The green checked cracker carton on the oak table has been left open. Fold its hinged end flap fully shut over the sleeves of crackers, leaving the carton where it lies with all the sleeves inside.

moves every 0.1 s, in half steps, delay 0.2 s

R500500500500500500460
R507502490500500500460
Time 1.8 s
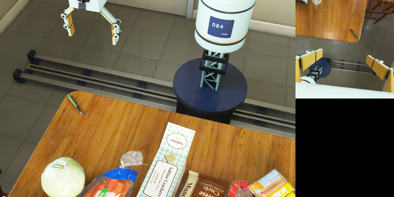C550 R447736529500600500404500527176e522582586

R520502478499500501460
R538504459497502500460
R551506444496502501460
R560510430494502503460
R570508420494502503460
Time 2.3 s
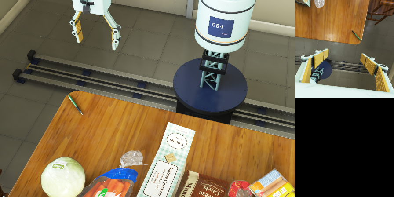C550 R452737523500600499404500528136e525581584

R573508415493502501460
R575512413493502501460
R575512413492504500460
R576512415492504500460
R575512416492502500460
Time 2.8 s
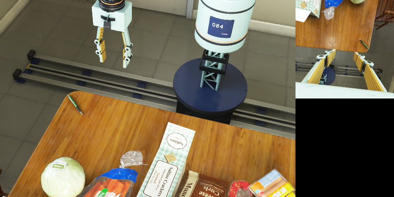C550 R473740498497600494405499531068e537581572

R575514413492502500460
R575516413490502501460
R575518413490502501500
R575518416492502500500
R573518415492504500500
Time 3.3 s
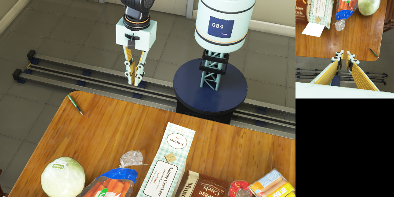C550 R494744476494599489406498534000e547584561

R573522415490504501500
R575524416490502501500
R572526416490502501500
R573528415492502500500
R568532420492502500500
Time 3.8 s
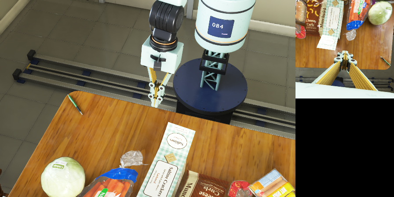C550 R512750455492598484407499536000e555588550

R562538428
R551536441494500500500
R538534453
R526530467
R516526479
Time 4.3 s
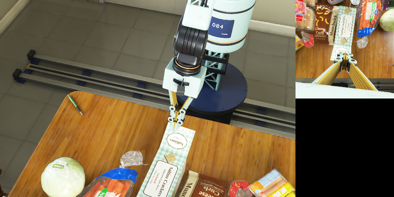C550 R529759435491598481407499538000e565598535

R509516489
R504506496
hold
hold
R500502503
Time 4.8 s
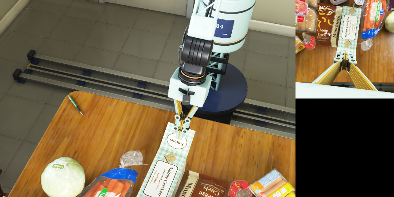C550 R532763432491598480407500538000e566601532

R498510521499500499500
R497520538497500500500
R502534542
R507548534
R509560527
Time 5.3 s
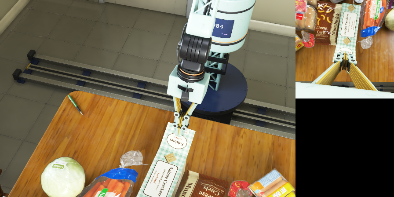C550 R532767439492597478407500538000e565599534

R508566520
R505566509
R500564500
R495556491
R493548484
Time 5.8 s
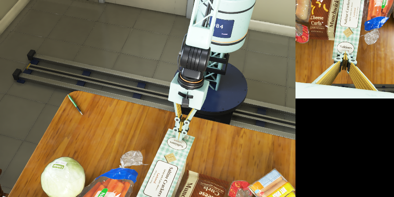C550 R533784443492597478407500538000e563607528

R492542480
R488538473
R485536467
R486530464
R487522468
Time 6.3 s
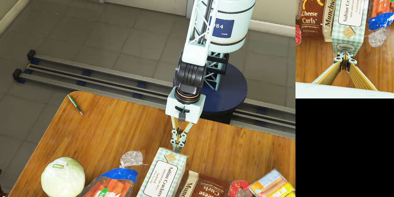C550 R531794437492597479407500538000e561616522

R488514473
R492506480
R495504489
R497500494
hold
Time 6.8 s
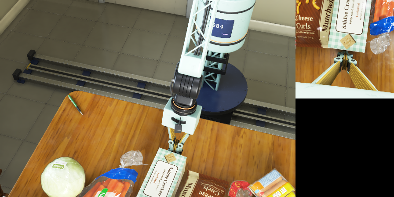C550 R528799430492597479407500538000e558623517

hold
hold
R505494511
R511486526500500500540
R517470539500500500540
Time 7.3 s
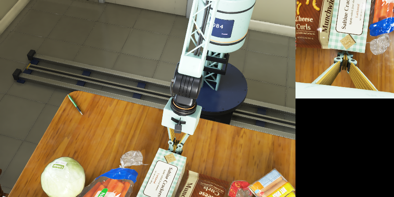C550 R528799431492597478407500538000e559623517

R518456546501500499540
R520436550501500499540
R520422547501500499540
R518416543503500500540
R516418537504500499540
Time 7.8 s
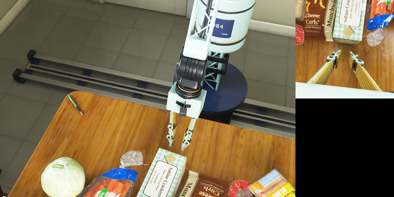C550 R533785442491597477407501538049e562607527

R512426530504500499540
R509436522504500499540
R507452516504500499540
R505462511501500499540
R503480506501500499540
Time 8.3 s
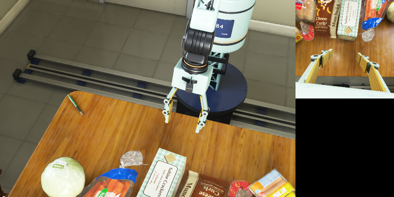C550 R536767450491597478407500538121e567593539

R501494501501500499540
hold
hold
hold
hold
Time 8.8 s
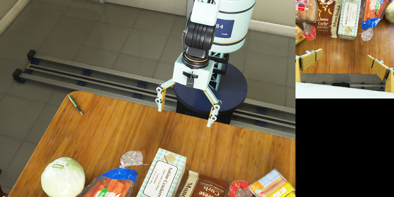C550 R536764451492597478407501538176e568591541

hold
hold
hold
hold
hold
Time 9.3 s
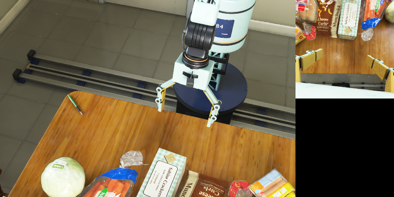C550 R536764451492597478407501538176e567591541

hold
hold
hold
hold
hold
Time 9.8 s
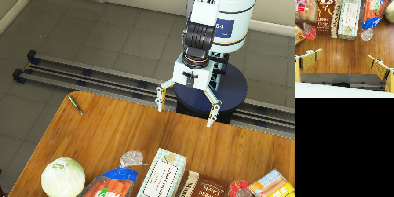C550 R536764451492597478407501538176e567591541

done
